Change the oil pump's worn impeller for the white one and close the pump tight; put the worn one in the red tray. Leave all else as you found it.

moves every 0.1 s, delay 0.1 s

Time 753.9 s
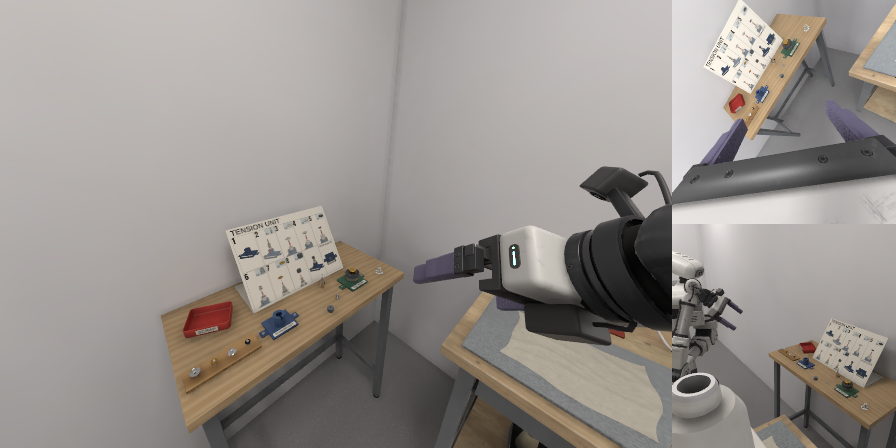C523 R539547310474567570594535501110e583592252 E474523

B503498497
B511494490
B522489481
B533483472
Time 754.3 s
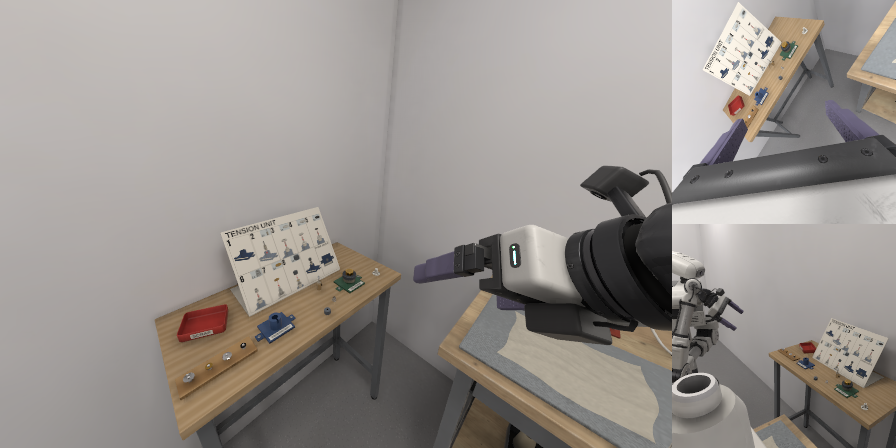C523 R539547310474567570594535501110e582592252 E474523

B541478464
B548473458
B553470453
B556469451
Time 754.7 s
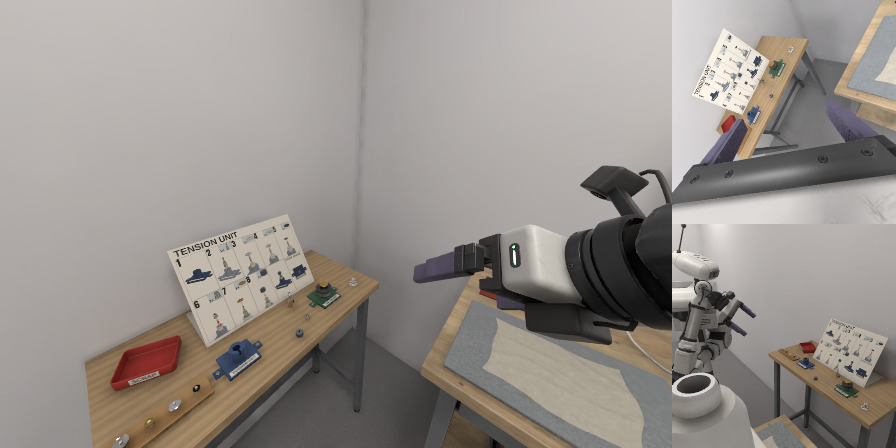C523 R539547310474567570594535501110e582592250 E474523

B556469450
B554469451
B551471454
B545475460
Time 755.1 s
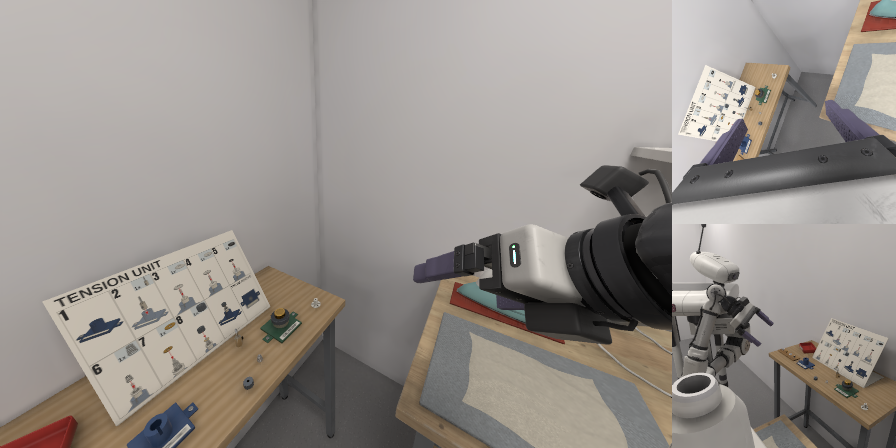C523 R539547310474567570594535501110e583592252 E474523

B538479467
B529484474
B518490483
B508496493
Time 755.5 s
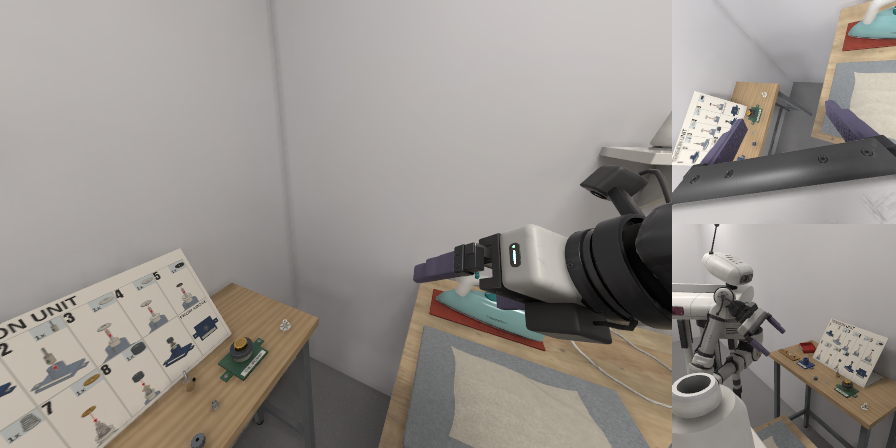C523 R539547310474567570594535501110e582592252 E474523

hold
hold
hold
hold
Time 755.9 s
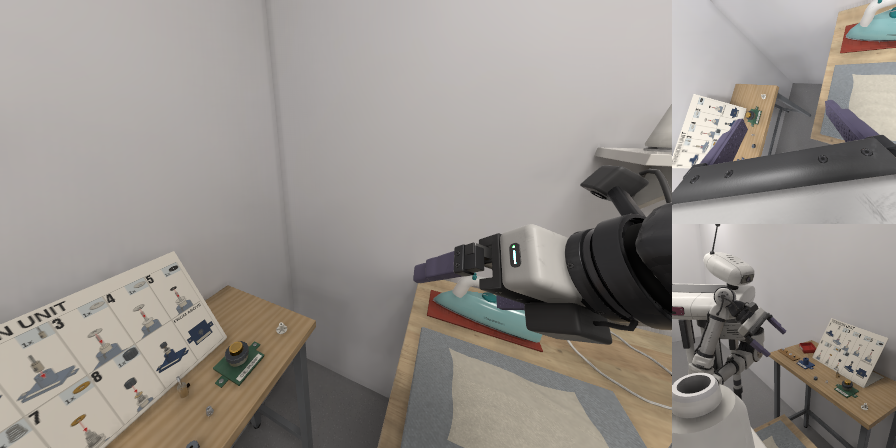C523 R539547310474567570594535501110e583592253 E474523

hold
hold
E506503
E528513
E560528
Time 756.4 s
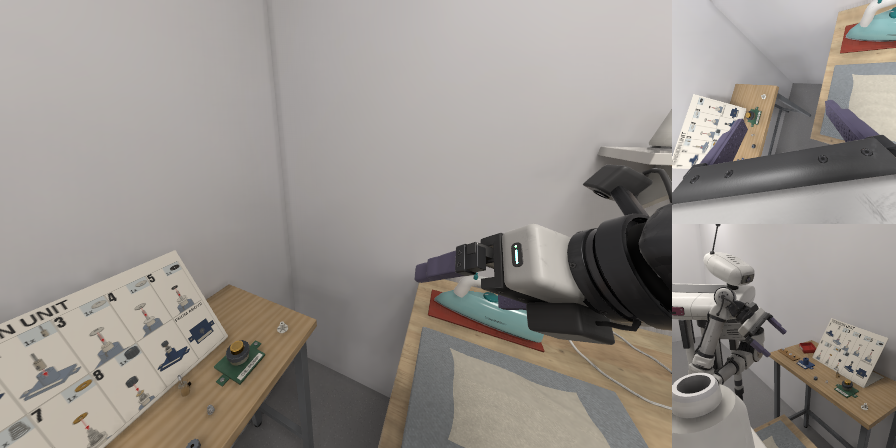C524 R540547309475567570594535500110e583592251 E475523

E593544
E617556
E626560
E619557
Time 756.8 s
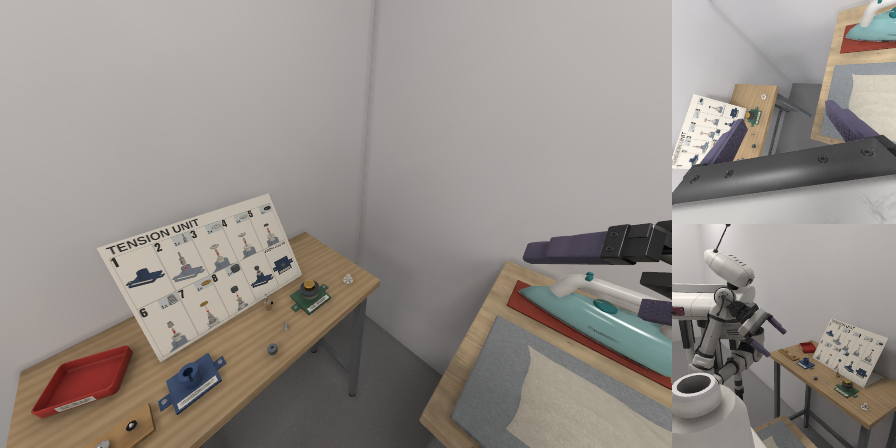C536 R572543284509567574584535458110e584587213 E502536

E595545
E560529
hold
hold
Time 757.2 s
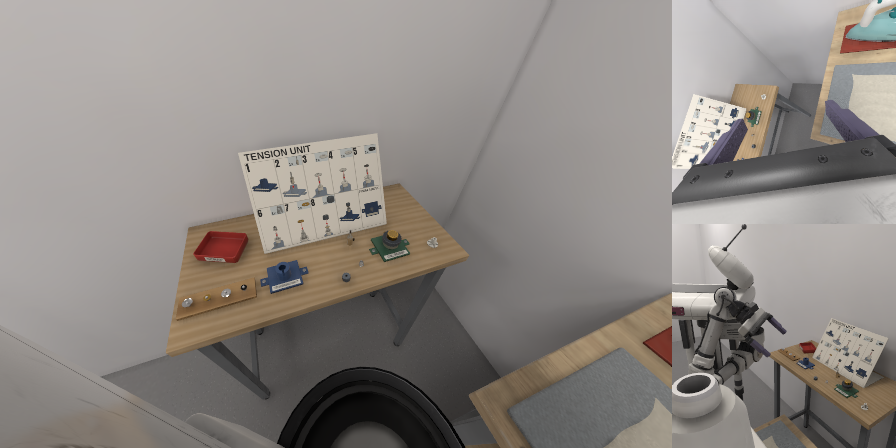C545 R585540260532567567566535434110e574585189 E520545

hold
hold
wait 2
R508508521498497499500e499499498
R515517542496495498500e499495498
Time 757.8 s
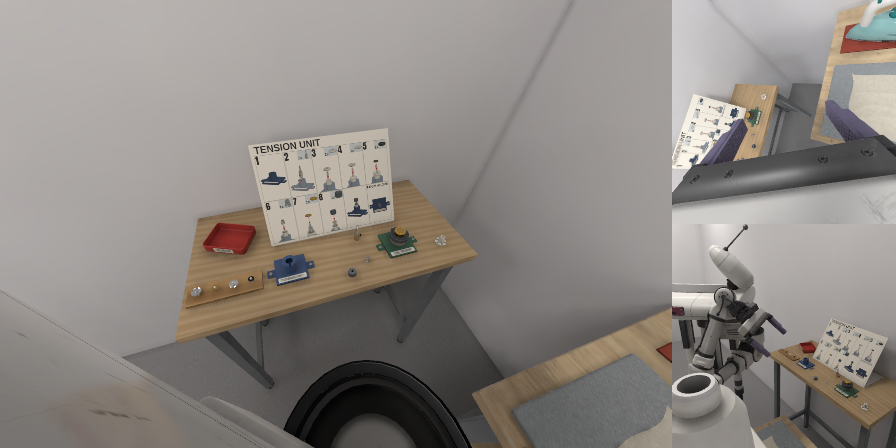C546 R586539258534567566565535432110e573584187 E521545

R518521550496494497500e500489498
R516521549496493497500e503488503
R512522549496494497500e512492513
R505523550496494497500e518496521
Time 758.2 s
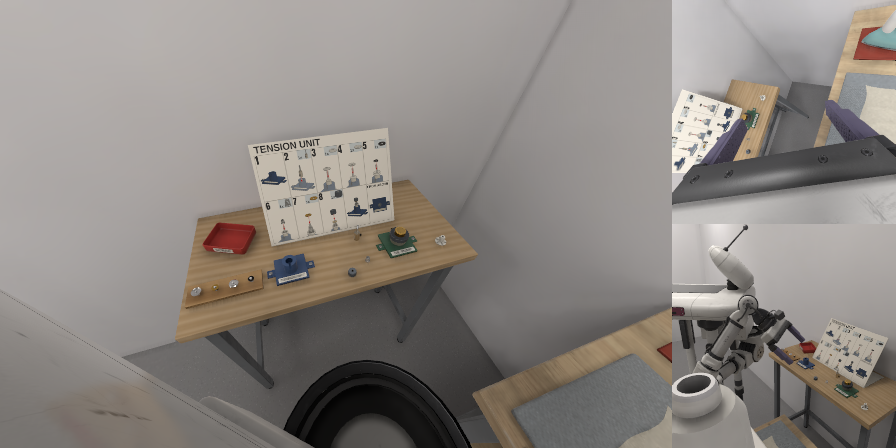C546 R593549280530570565572528437110e575579189 E521545

R497526550496493497500e518497523
R490527548496493498500
R483527546496494498500
R477528544496494497500
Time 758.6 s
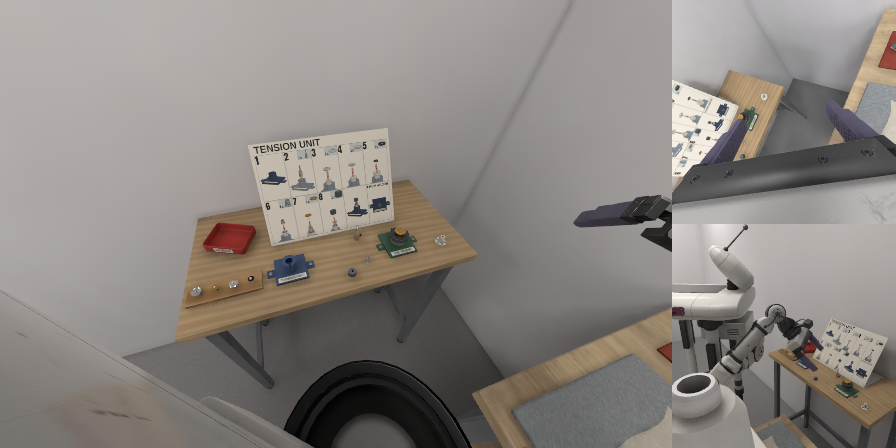C546 R592558299526573563578522442110e581578197 E521545

R473527542496494497500e515493526
R471527540497494498500e514493528
R471527539497494498500e514493530
R471528539496494498500e514491536
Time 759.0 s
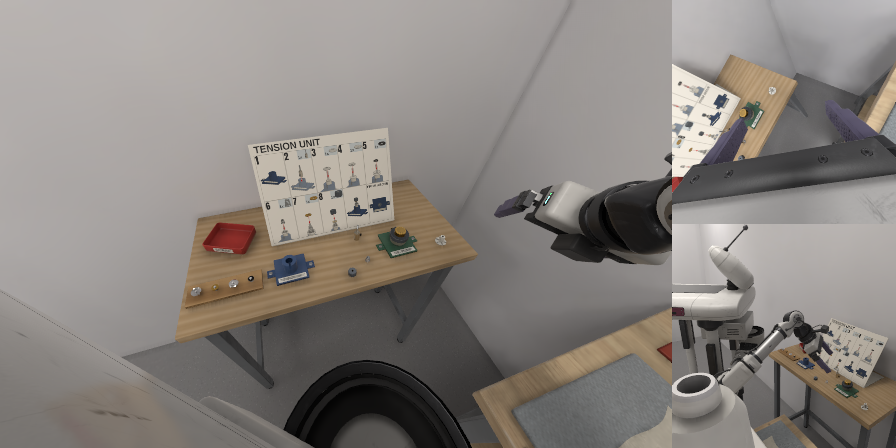C546 R581570317524576561584515448110e588576210 E521545

R471528539496494498500e513490539
R471527540497494498500e512491541
R471527539497494498500e509490546
R471527539496494498500e508491548
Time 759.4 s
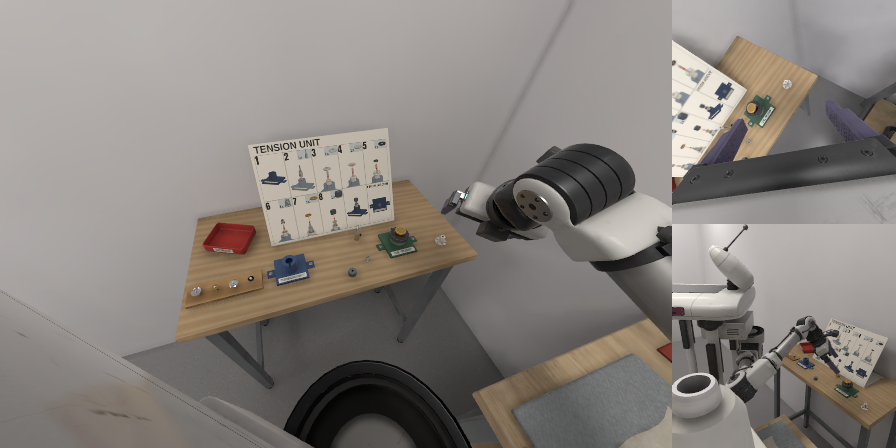C546 R568583334521579558589510455110e594572226 E521545

R471527540496494498500e506493550
R471527539497494498500e501495553
R471527539497495498500e499496552
R472527538497495498500
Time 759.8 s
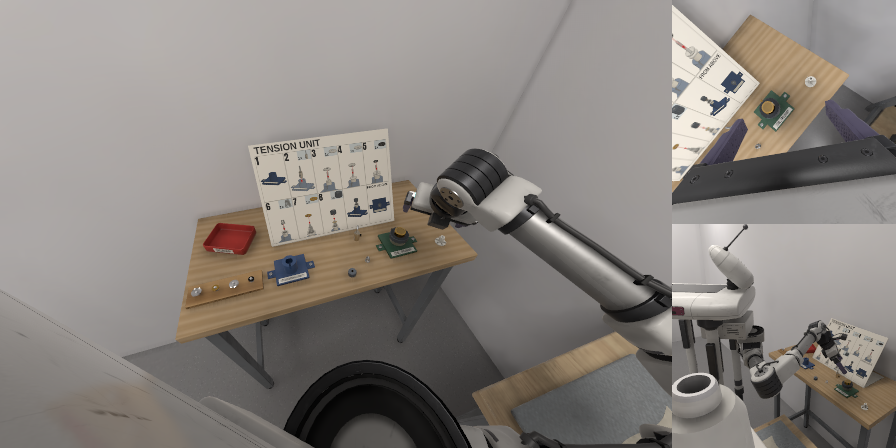C546 R554596354519582555593503463110e596568254 E521545

R478525535497495498500
R486522529498496499500
R495519522
R501515517
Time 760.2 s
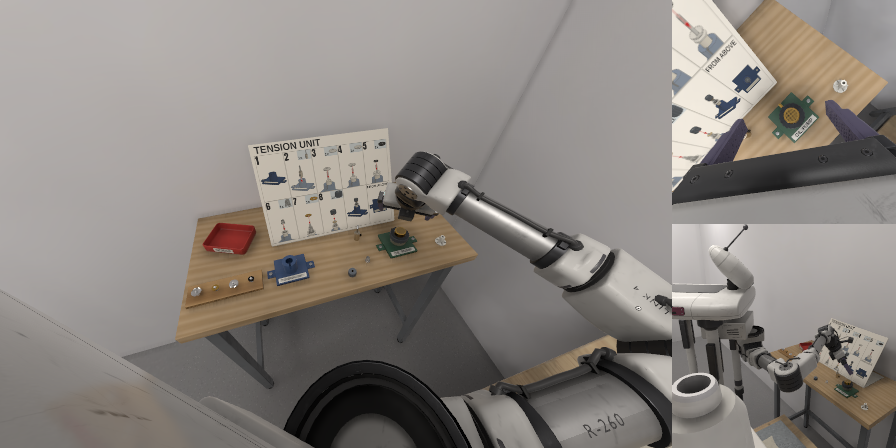C546 R546606366517583552595500469110e594569268 E521545

R503509509500500500500
hold
R500500500
hold
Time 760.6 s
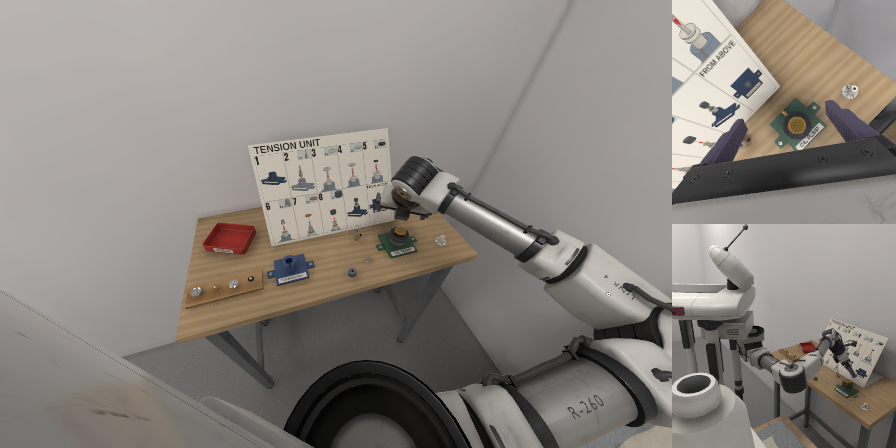C546 R546610371517584552595500469110e594571271 E521545

hold
hold
R501505498495504503464
R502511497490508506500
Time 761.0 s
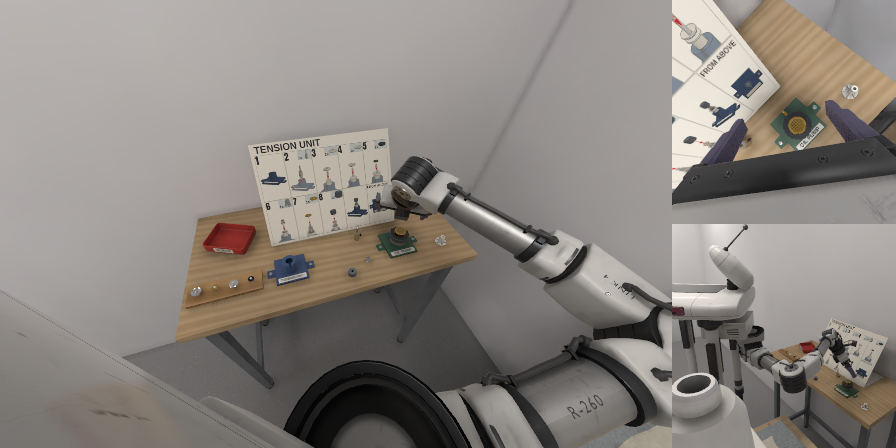C546 R546610371517584552595500469110e594571271 E521545

R502513497488510507500
R503513496488510507500
R502512495488510507500
R502512495488510507500
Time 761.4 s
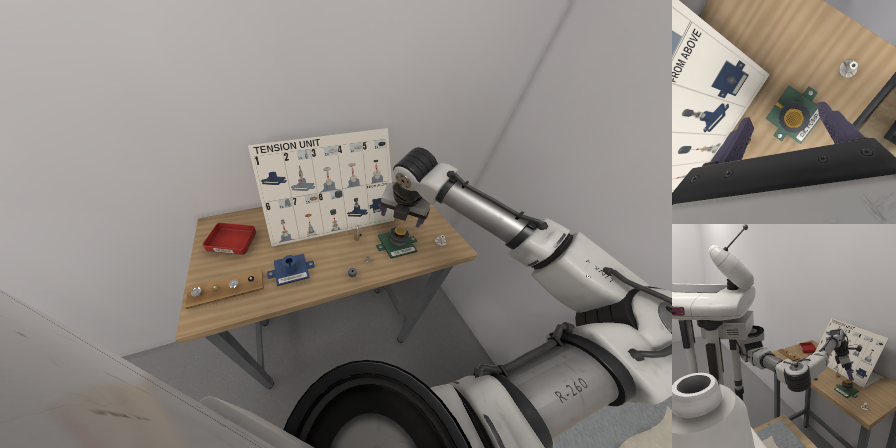C546 R547616369514593534589503455084e592572276 E521545

R501513496488510507500e496499511
R501513496488510507500e496501511
R501512496488510507500
R501512496488510507500
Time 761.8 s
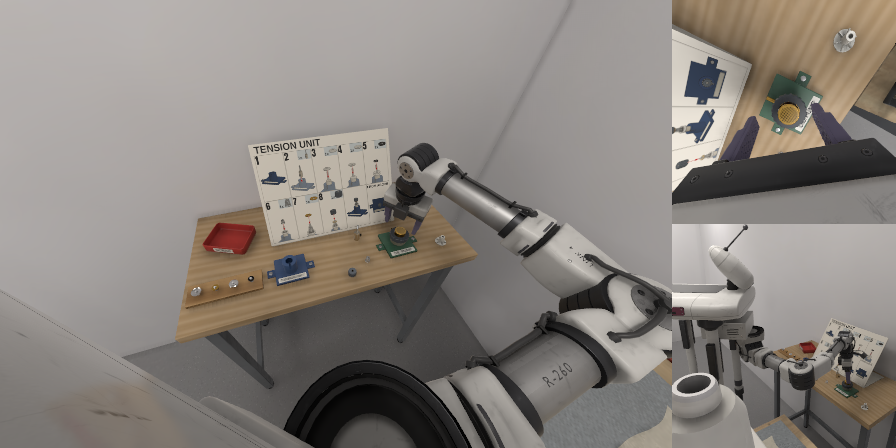C546 R548621367507599514581503441074e590573281 E521545

R501513497490508506500
R501514498492506504500
R500515499496504502500
R500516499
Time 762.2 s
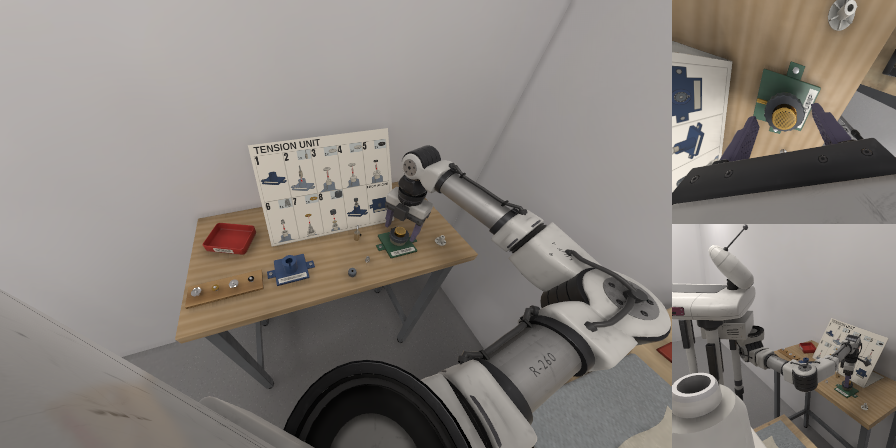C546 R548627366501600500574500432074e589576285 E521545

R500510499500500500500
R500503500
hold
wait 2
R500500500500500500460
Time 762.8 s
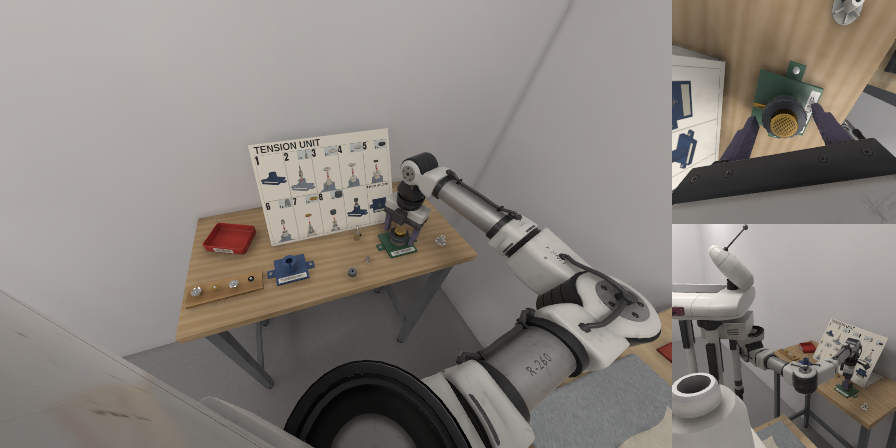C546 R548631366500600500573500432074e589579286 E521545

R500500500500500500460
R500500500500500500460
R500500500500500500460
R500500500500500500490
R500500500500500500490
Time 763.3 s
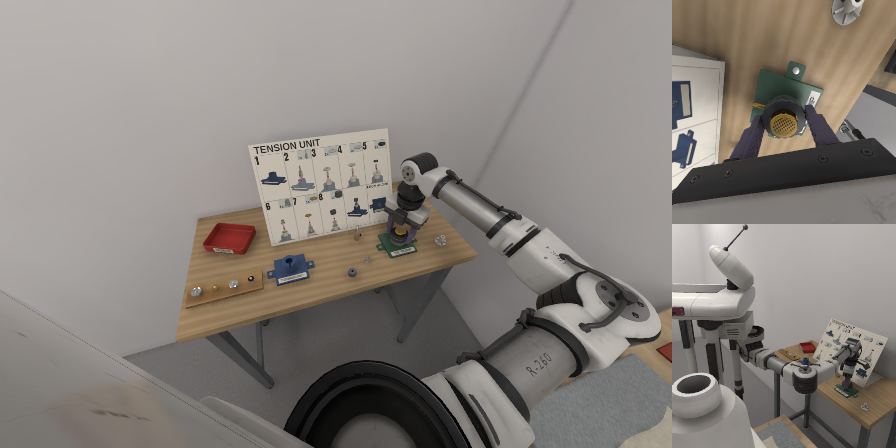C546 R548631366500600500573500432057e589579286 E521545

R500500500500496500490
R500500501499490500500e499497502
R500500501499479500500
R500500500500467500500
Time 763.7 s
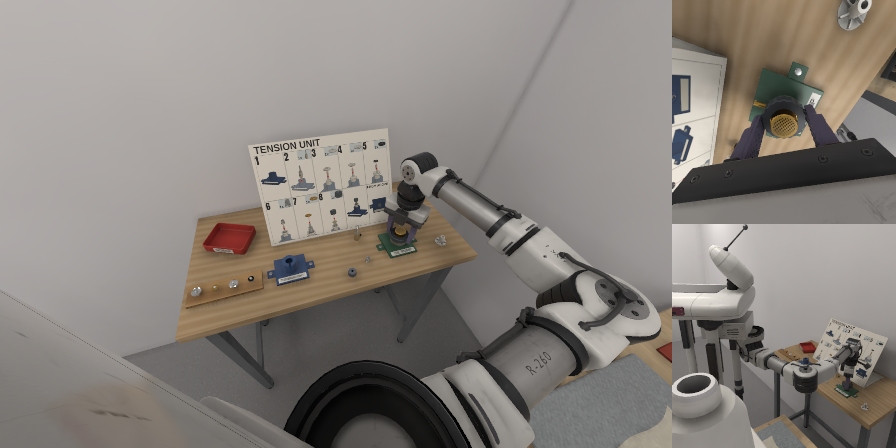C546 R548631366500600499583499444056e589578286 E521545

R500500500500459500500e500501500
R500500500500457500500
R500500500500457500500e500500500
R499500500500458500500
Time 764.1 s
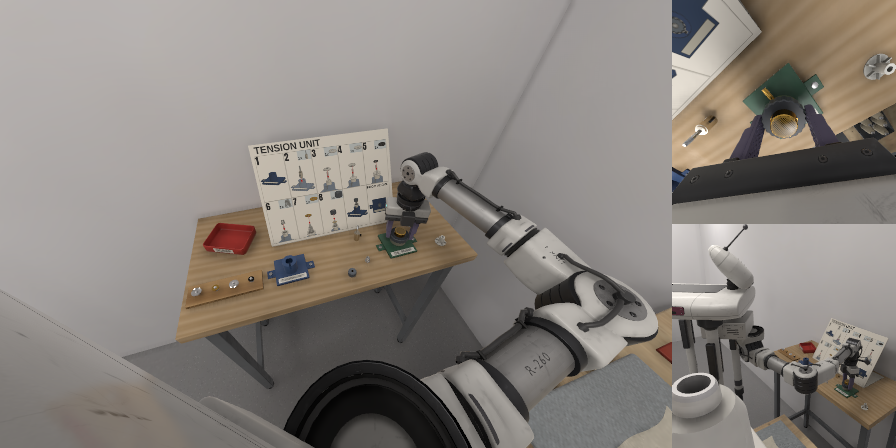C546 R548631366500600499600500503056e589579286 E521545

R499500500500468500500
R500500500500484500500
hold
hold
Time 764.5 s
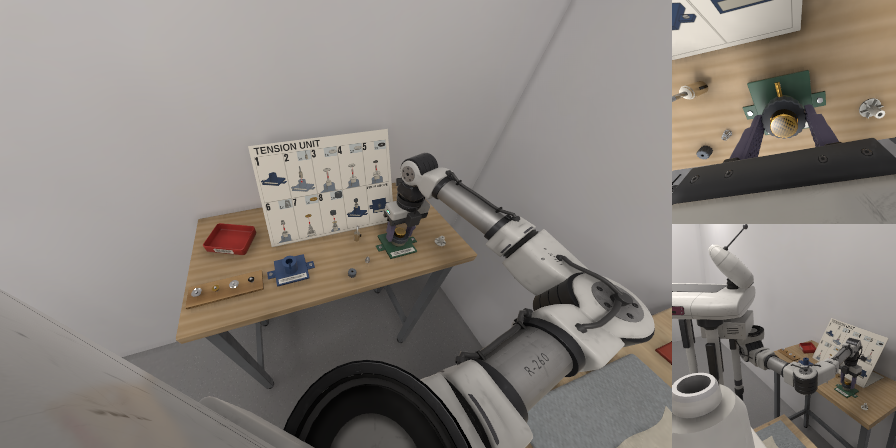C546 R548631366500600499595500532056e589580286 E521545

R499500500500500500510
hold
hold
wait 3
R501500500500504500500
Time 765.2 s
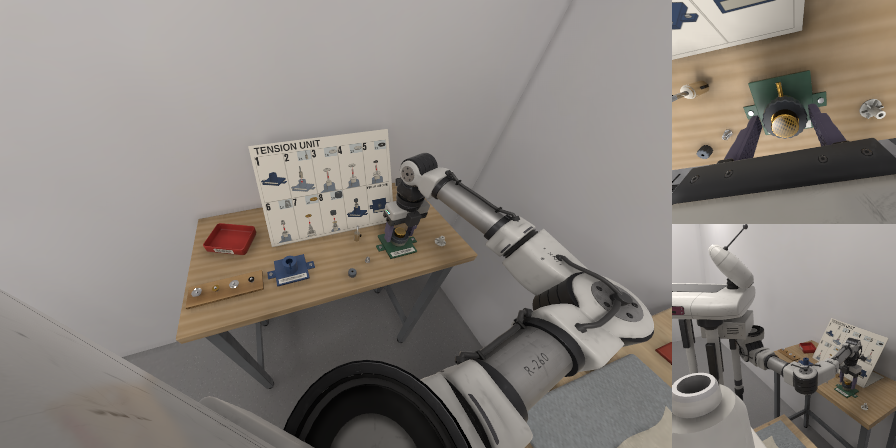C546 R548631366500600499595500532066e589580286 E521545

R501500500500523500500
R500500500500544500500
R500500500500553500500
R500500500500555500500
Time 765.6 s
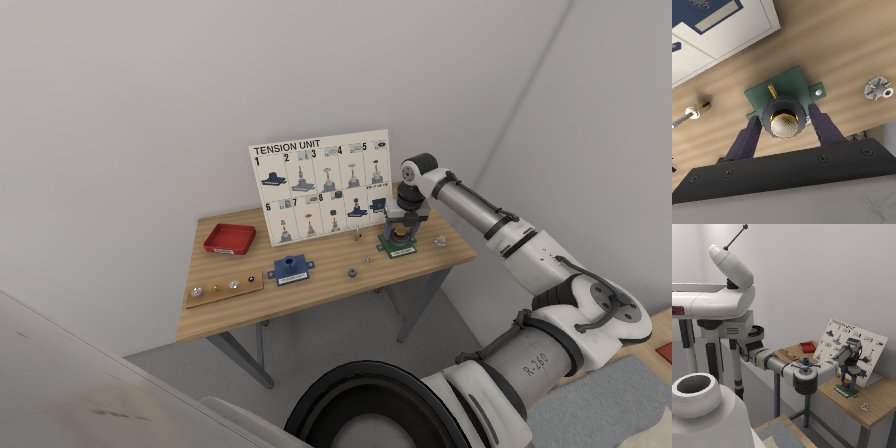C546 R548631366500600499600500499066e589581286 E521545

R500500500500555500500
R500501500500555500500
R500501500500555500500
R500500500500555500500
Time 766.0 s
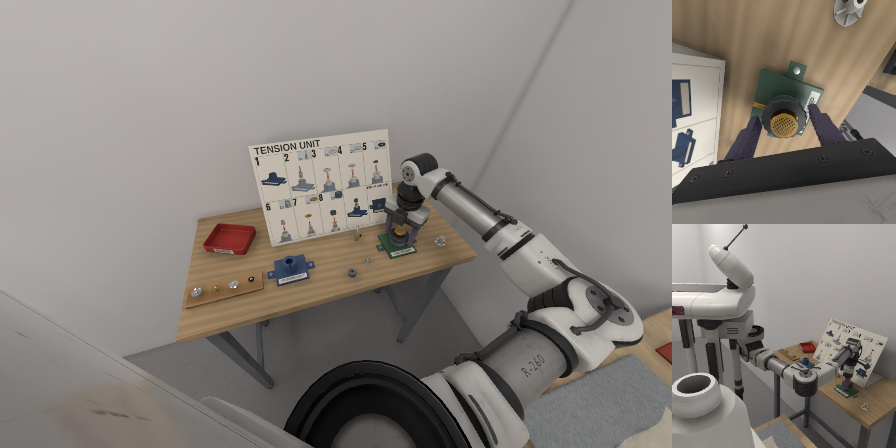C546 R548631366500600499567499426066e588584286 E521545

R500500500500555500500
R500500500500555500500
R500500500500555500500
R500500501500555500500
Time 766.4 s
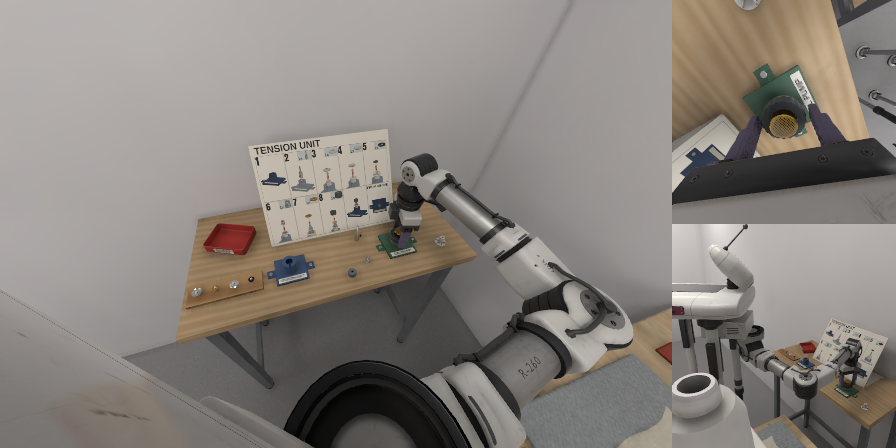C546 R548631366500600499480499402066e588587287 E521545

R500500500500555500500
R500500500500555500500
R500500500500555500500
R499500500500555500500
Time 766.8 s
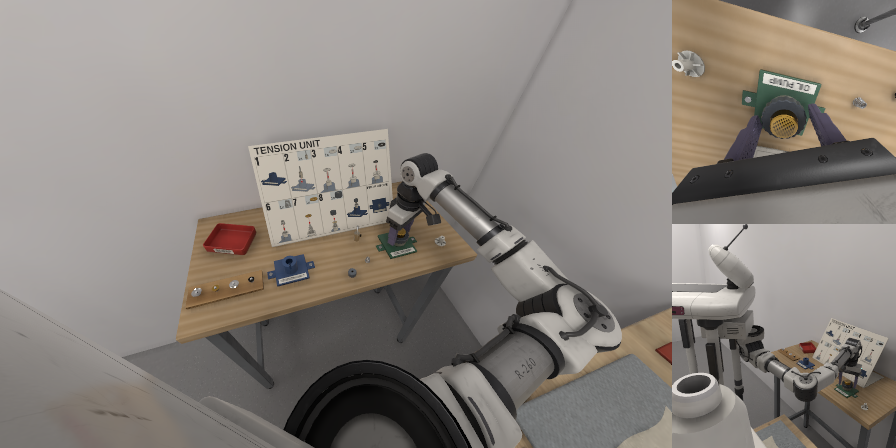C546 R548631366500600499414500448066e587590287 E521545

R499500500500555500500
R500500500500555500500
R501500500500555500500e507452494
R500500500500555501500e507426493
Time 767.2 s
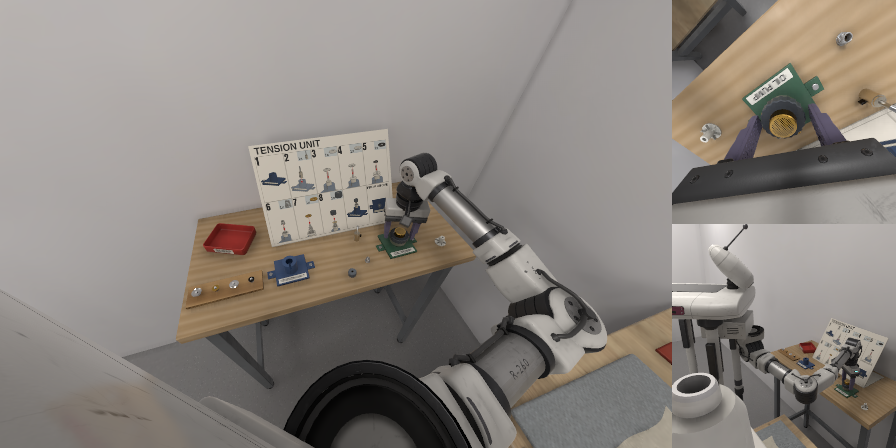C546 R548631366501600499402501518066e587593288 E521545

R502498499500556500500
R500500500500555501500e500488498
R500501500501555501500
R501500500500555500500
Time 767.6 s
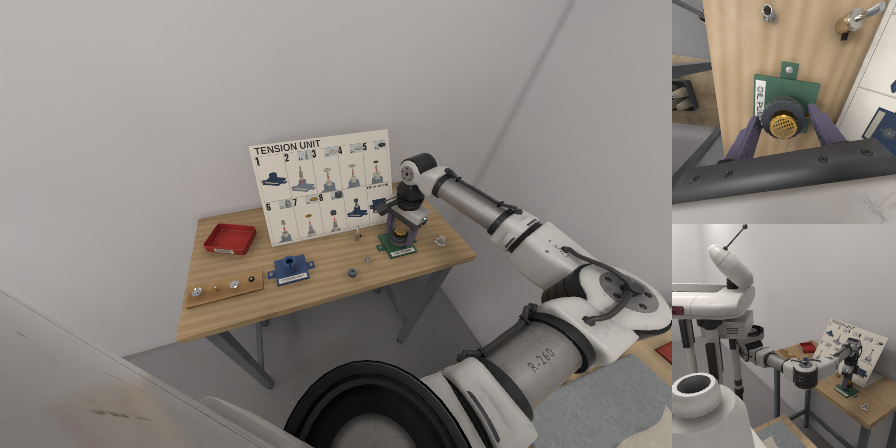C546 R548631366500600499447501585066e588574286 E521545

R500499500500555500500e500494499
R500500500500555500500
R500500500500555500500
R500500500500551500500e500495499
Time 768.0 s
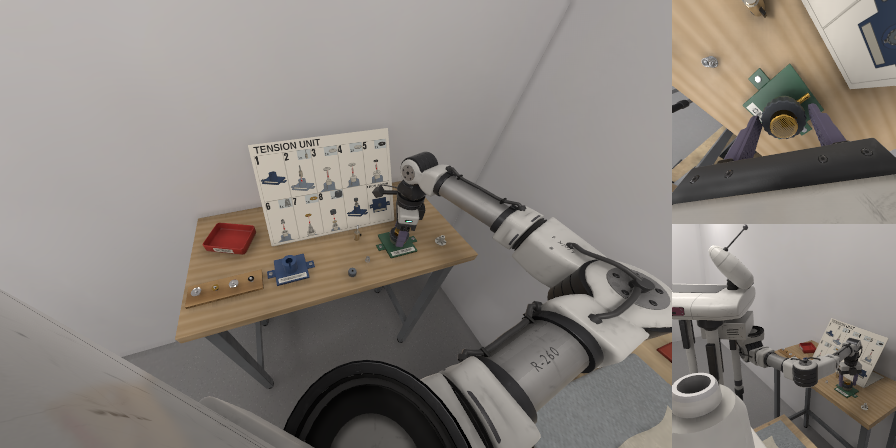C546 R548631366500600499536501593066e588572286 E521545

R500500500500532500500
R500500500500512500500
R500500500
hold
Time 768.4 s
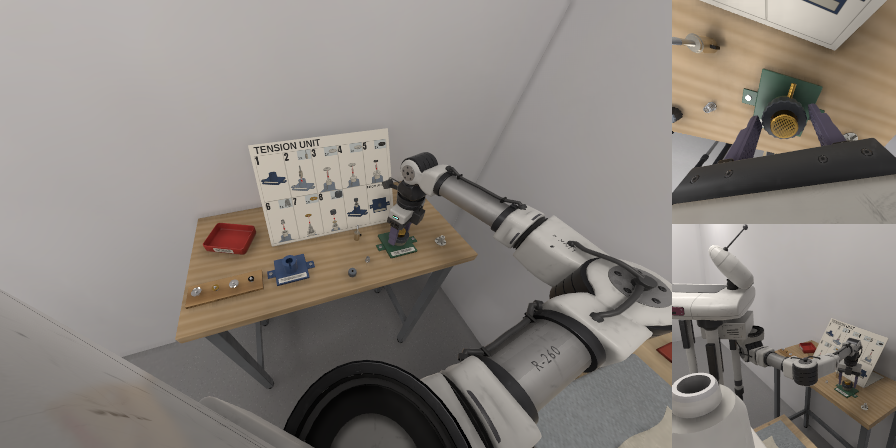C546 R548631366500600499570501572066e588571286 E521545

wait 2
R500500500500500500460
R500500500500500500460
R500500500500500500460
hold
R500500500500500500490
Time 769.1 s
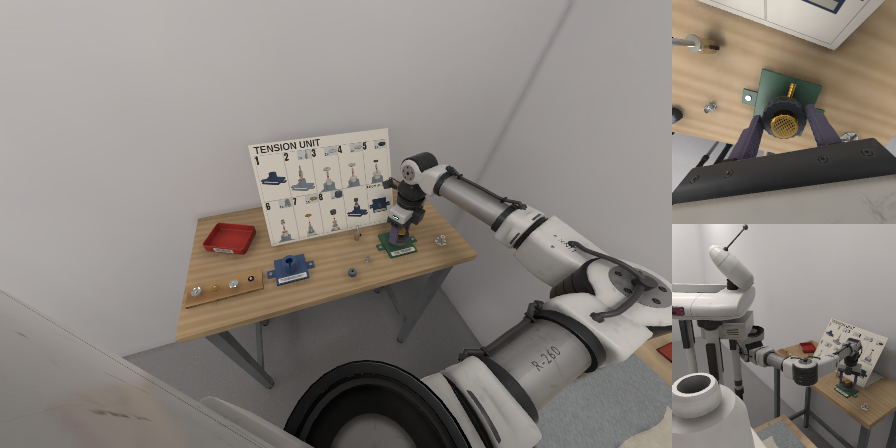C546 R548631366500600499569501572057e588571286 E521545

R500500500500500500490
R500500500500496500490
R500500500500477500500
R500500499500456500500e501504499
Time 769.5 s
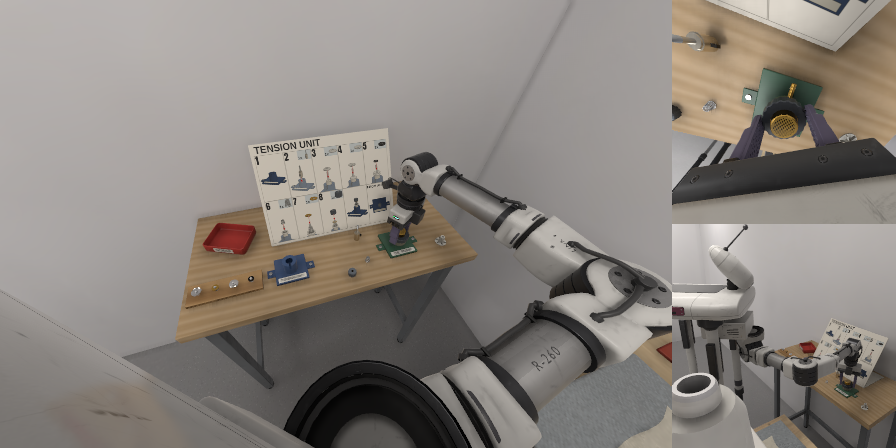C546 R548631366500600499564501577057e588571286 E521545

R501500499500447500500
R501500499500445500500e500502500
R501500499500445500500
R501500499500445500500
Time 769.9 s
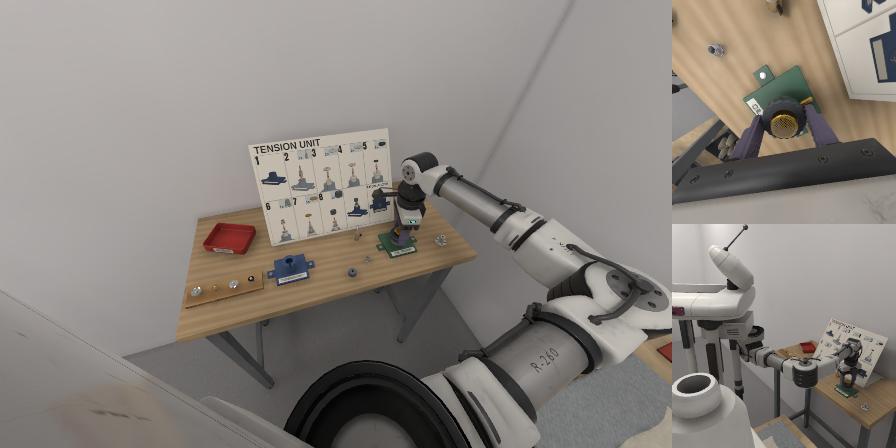C546 R548630366500600499491501600057e589572285 E521545

R501500499500445500500e500504501
R501500500500445500500
R501500500500445500500e500501500
R501500500500445500500
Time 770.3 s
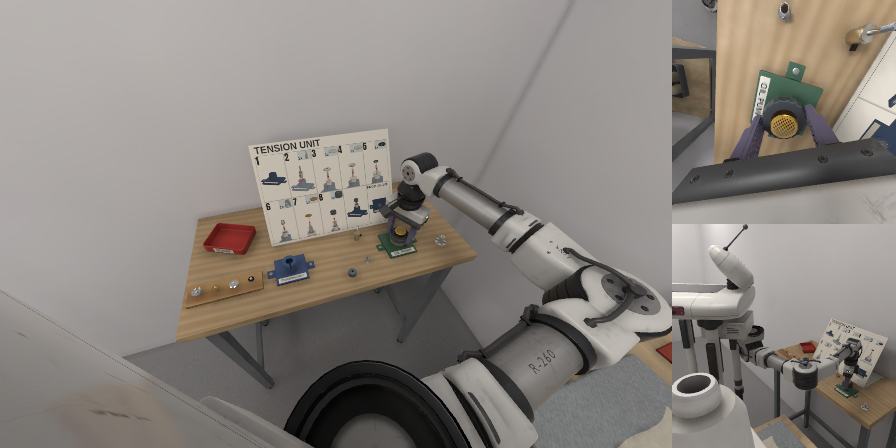C546 R548631366500600499421501561057e589575286 E521545

R501500500500445500500e500501500
R501500500500446500500
R500500500500446500500
R500500500500445500500e500501500
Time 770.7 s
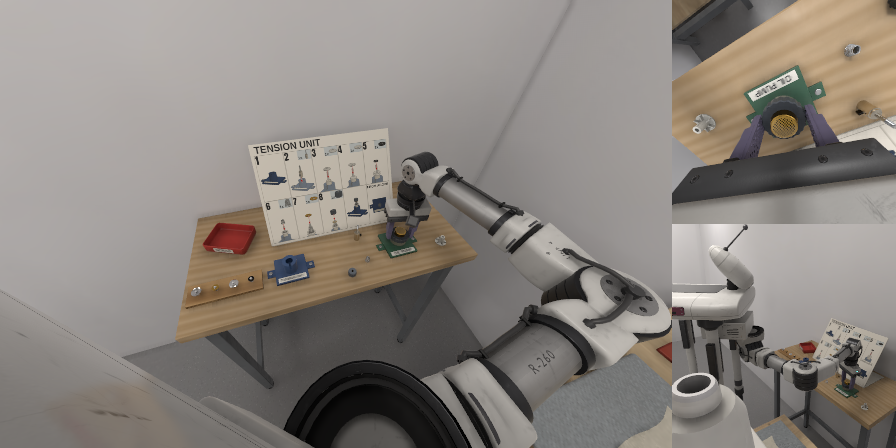C546 R548630366500600499401500483057e589576286 E521545

R500500500500445500500
R500500500500445500500
R500500500500445500500e500501500
R500500500500445500500
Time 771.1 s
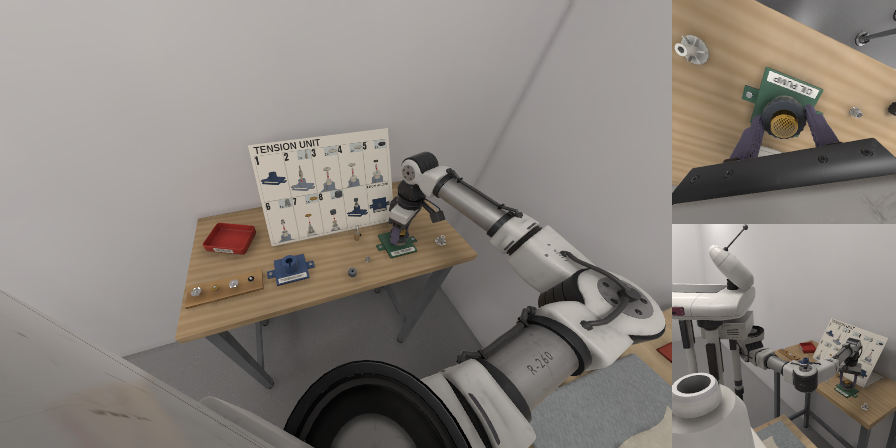C546 R548630366500600499446499416057e589577286 E521545

R500500499500445500500e500501500
R500500499500445500500
R500500499500445500500e500501500
R500500499500445500500
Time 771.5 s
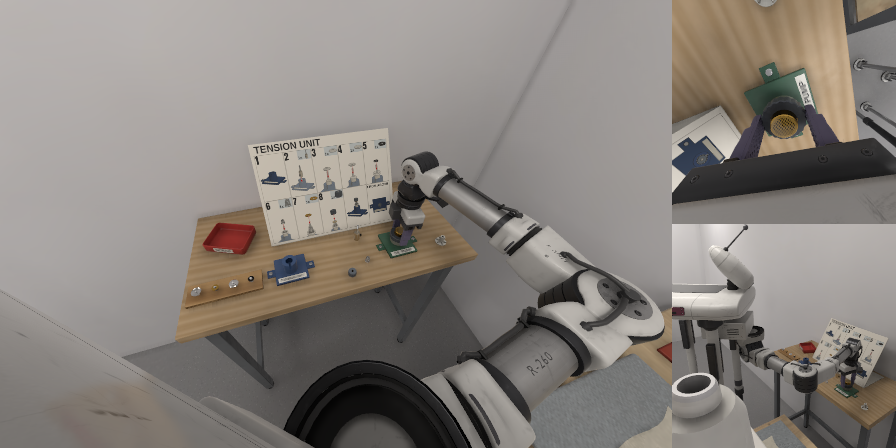C546 R548630366500600499535499406057e589578286 E521545

R500500499500445500500e500501500
R500500499500445500500
R500500499500445500500e500501500
R500500499500445500500
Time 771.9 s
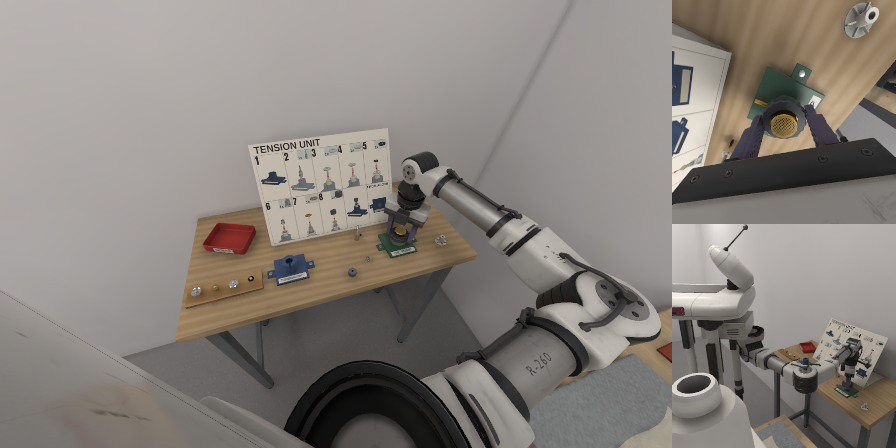C546 R548630366500600499588500453057e589578286 E521545

R500500499500445500500e500501500
R500500499500448500500
R500500499500468500500
R501500499500489500500
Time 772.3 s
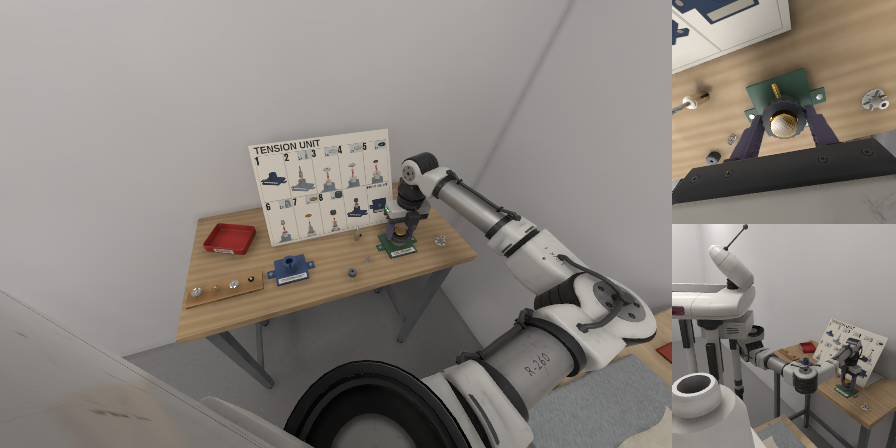C546 R548631366500600499596500529057e589580286 E521545

hold
hold
R501500499500500499510
hold
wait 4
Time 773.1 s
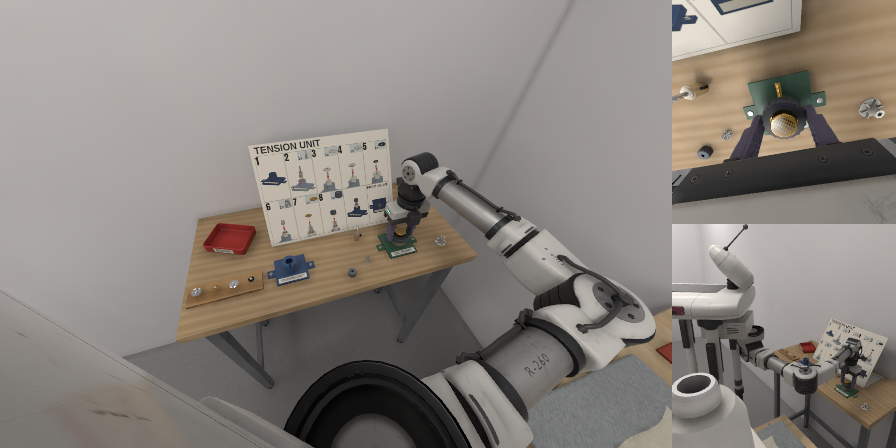C546 R548631366500600499595500531057e589580286 E521545

hold
hold
R500500500500504500500
R499500500500523500500
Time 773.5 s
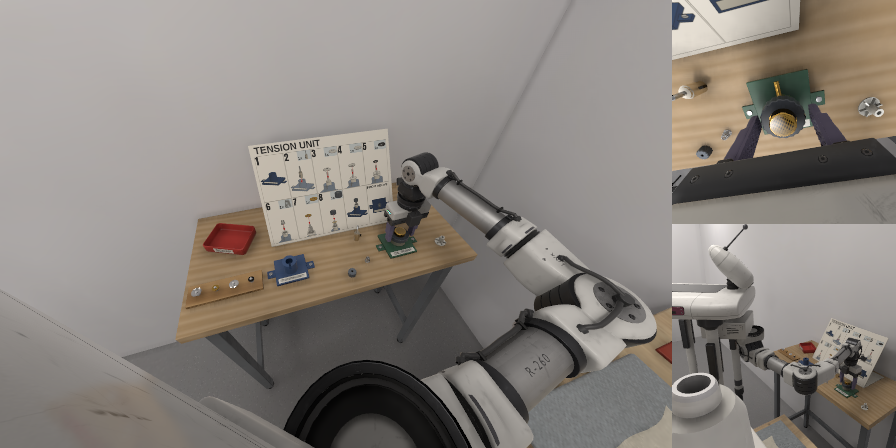C546 R549631366501600499595500531067e589580286 E521545

R500500500500544500500
R500501500500553500500
R500500500500555501500
R500500500500555501500
